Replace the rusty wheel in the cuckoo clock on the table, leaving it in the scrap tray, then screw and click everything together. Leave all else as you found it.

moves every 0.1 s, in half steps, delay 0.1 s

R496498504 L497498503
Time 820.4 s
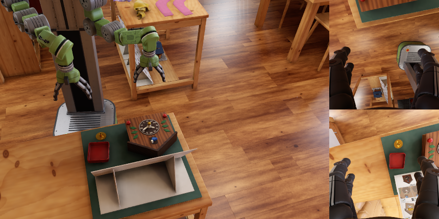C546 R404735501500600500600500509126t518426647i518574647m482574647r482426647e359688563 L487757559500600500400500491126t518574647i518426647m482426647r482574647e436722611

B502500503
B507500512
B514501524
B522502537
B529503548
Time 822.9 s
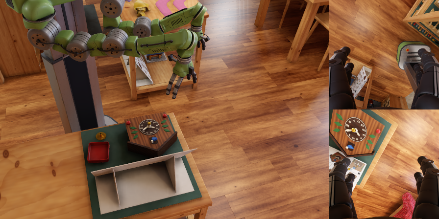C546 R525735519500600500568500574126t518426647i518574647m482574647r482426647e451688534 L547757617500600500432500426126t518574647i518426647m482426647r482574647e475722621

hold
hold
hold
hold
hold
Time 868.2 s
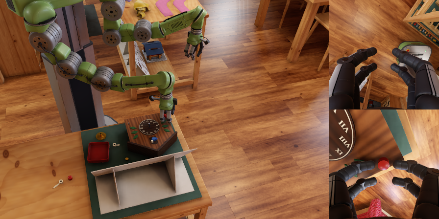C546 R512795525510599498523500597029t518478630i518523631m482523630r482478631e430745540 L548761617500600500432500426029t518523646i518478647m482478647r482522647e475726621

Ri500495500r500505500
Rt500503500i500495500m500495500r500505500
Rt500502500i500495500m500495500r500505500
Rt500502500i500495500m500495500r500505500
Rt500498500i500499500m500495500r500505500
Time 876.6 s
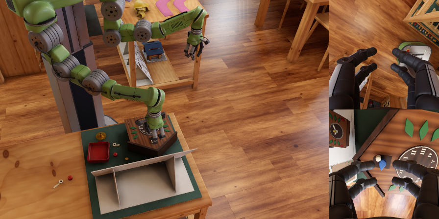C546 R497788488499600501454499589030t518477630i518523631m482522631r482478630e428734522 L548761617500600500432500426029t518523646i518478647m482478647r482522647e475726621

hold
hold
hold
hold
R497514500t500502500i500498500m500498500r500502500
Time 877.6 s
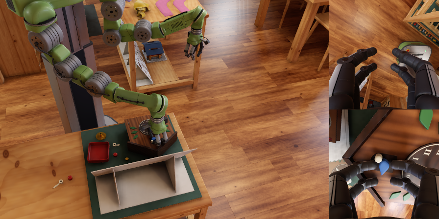C546 R498796489500600500452500588020t518481629i518517629m482517629r482482629e428737523 L547761617500600500432500426029t518523646i518478647m482478647r482522647e475726621

R496504502500500500500r500497502
Rt500497502i500504502
Rt500501502i500500502m500497500r500502500
Rt500504501i500497501m500495500r500505500
hold
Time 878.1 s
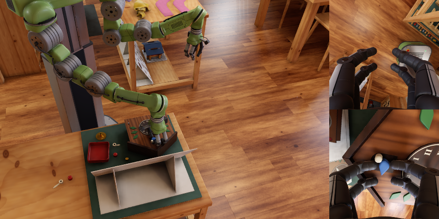C546 R498796489500600500452500588021t518481630i518519630m482519631r482481630e428737523 L547761617500600500432500426029t518523646i518478647m482478647r482522647e476726621

R496506502t500504500i500496500m500495500r500505500
Ri500496501m500495500r500505500
Rt500497501i500501501m500495500r500505500
R496506502500500500500m500495500r500505500
Rm500495500r500505500
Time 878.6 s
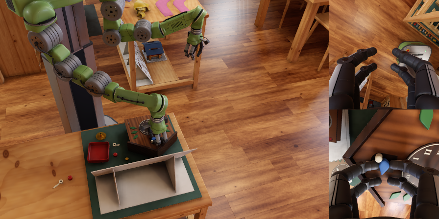C546 R498796489500600500452500588016t518484630i518516630m482512631r482488630e428737523 L547761617500600500432500426029t518523646i518478647m482478647r482522647e476726621

Rt500498501m500495500r500505500
Rm500495500r500505500
Rt500503499i500496499m500496497r500504497
Rt500510495i500486493m500486490r500513490
Rt500517490i500477485m500478481r500522481
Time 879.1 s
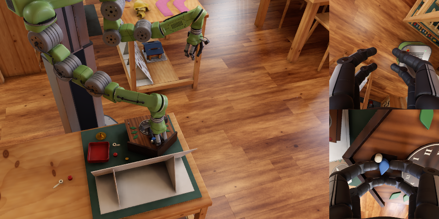C546 R498796489500600500452501588015t518485629i518516629m482506630r482494630e428738523 L547761617500600500432500426029t518523646i518478647m482478647r482522647e476726621

Rt500517490i500475484m500477481r500523481
Rt500518490i500474483m500476481r500524481
R496502502504500501500r500524482
R496504502506500503500i500473482
R496500502509500503500t500517489
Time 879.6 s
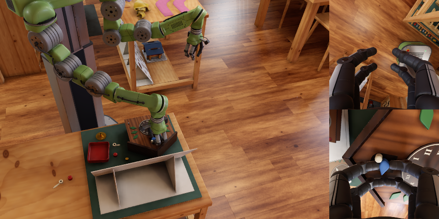C546 R498796489499600501452498588012t518487629i518515629m482505629r482495629e429736522 L547761617500600500432500426029t518523646i518478647m482478647r482522647e476726621

R496498502511500502500
R496494502509500503500
R496492502504500501500
R496490502503500500500
R496488502
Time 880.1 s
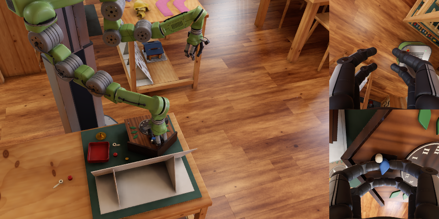C546 R498796489497600507453493588012t518487629i518515630m482505629r482495629e430734520 L548761616500600500432500426029t518523646i518478647m482478647r482522647e475726621

Ri500473479r500524481
hold
hold
R497500500
R497504500499500499500
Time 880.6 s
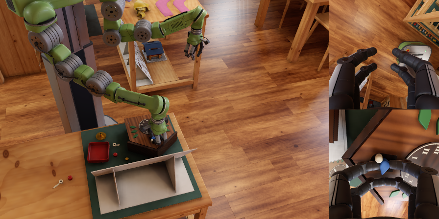C546 R498795489498600507453493588012t518487630i518515631m482505629r482495629e430734520 L548761617500600500432500426029t518523646i518478647m482478647r482522647e475726621

R497506500496500499500
R496504502491500497500
R496502502491500497500
R497502500493500499500
R497502500496500499500
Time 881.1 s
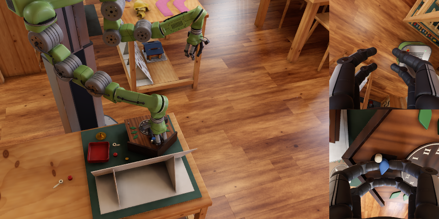C546 R498796489499600501453499588012t518487630i518514630m482505629r482495629e428737522 L547761617500600500432500426029t518523646i518478647m482478647r482522647e475726621

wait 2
R497502500t500514491i500479486m500481486r500519486
R497504500t500505497i500492496m500492496r500507496
Rt500499500i500500501m500500501r500500501
R497502500t500498500i500501500m500501500r500499500
R497500500t500498500i500502500m500502499r500499499
R497498500t500498500i500502500m500502499r500498499
R497496500t500495501i500506501m500507500r500493500
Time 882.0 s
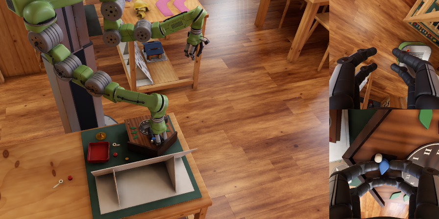C546 R498796489500600500453500588016t518484630i518516630m482508630r482493629e428737523 L548761617500600500432500426029t518523646i518478647m482478647r482522647e476726621

R497492500t500489501i500512501m500515501r500485501
Rt501487501i500514500m500518501r500481501
Rt501492500i500509500
Rt500497500i500502500m500508500
hold
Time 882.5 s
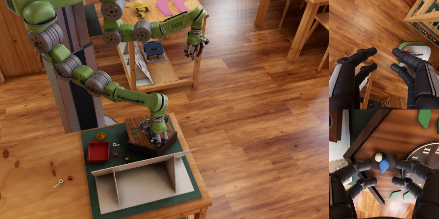C546 R498795489500600500453500588042t519471631i518530630m482525631r482474630e428737523 L547761617500600500432500426029t518523646i518478647m482478647r482522647e475726621

R497496500t500501500
R497486500
R497476500
R496474502
R496480502
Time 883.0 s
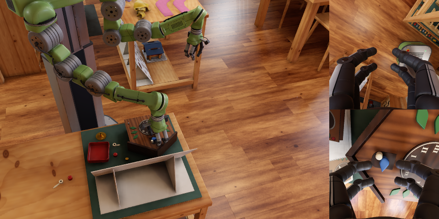C546 R498792489500600500453500588040t519472631i518528631m482527631r482472630e428736523 L548761617500600500432500426029t518523646i518478647m482478647r482522647e475726621

R497488500
hold
hold
Rt500503500i500497500m500497500r500502500
Rt500505500i500495500m500495500r500505500
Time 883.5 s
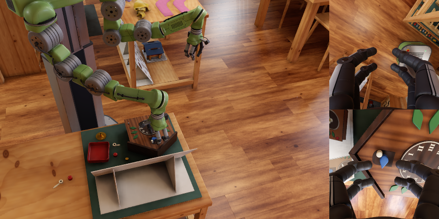C546 R498790489500600500453500588039t519473631i518528631m482527631r482473630e428735523 L548761617500600500432500426029t518523646i518478647m482478647r482522647e475726621

Ri500495500
Rt500503500i500495500m500495500r500505500
Rt500502500
Rt500502500
Rt500500499i500496499m500496499r500503499
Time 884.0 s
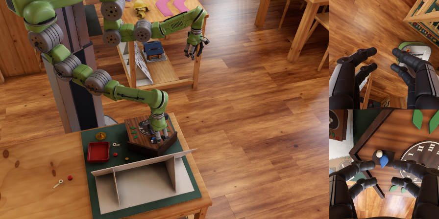C546 R498790489500600500453500588027t519478631i518521631m482521630r482479630e428735523 L548761617500600500432500426029t518523646i518478647m482478647r482522647e475726621

Rt500506497i500488495m500488495r500512495
R497500500t500500499i500498499m500498499r500502499
R497510500t500500501i500503501m500503501r500498501
R496520499m500507503r500494503
R496516499
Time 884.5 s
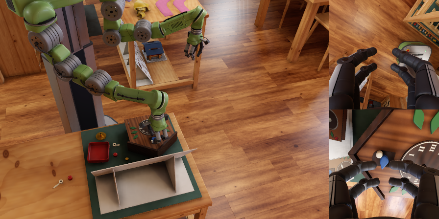C546 R498793489500600500453500588024t519480630i518519630m482519630r482481630e428736523 L548761617500600500432500426029t518523646i518478647m482478647r482522647e475726621

hold
hold
hold
R497506503500498500500
R497516503
R496518502
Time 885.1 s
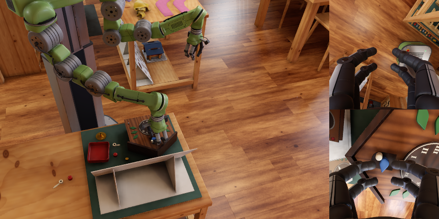C546 R498795489500600500452500588025t519479630i518520630m482520631r482480630e428737523 L547761617500600500432500426029t518523646i518478647m482478647r482522647e475726621

R497514500
hold
Ri500500501
hold
Rt500499502i500500502
Rt500503501i500499501m500497500r500503500
